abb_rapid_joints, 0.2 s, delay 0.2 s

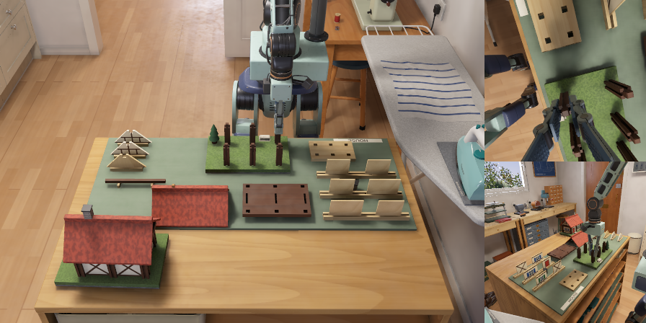R joints 17 15 16 136 -8 29 -86, 354 -12 102, 1 0 -100, 100 2 1, 17. Torso joints 436. Base. Camera 1638 -92 1069, -75 -2 -66, -2 100 0
MoveAbsJ [17.0,14.8,15.9,136.5,-7.8,29.2,-86.3], vmax, fine, tool0;
g_MoveTo 17.4;
Set_torso [435.6];
Set_base [0.0,0.0,0.0];

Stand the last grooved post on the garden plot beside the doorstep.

MoveAbsJ [17.5,16.0,15.8,137.1,-7.9,26.9,-86.8], vmax, fine, tool0;
g_MoveTo 9.7;
Set_base [0.0,-0.2,0.0];
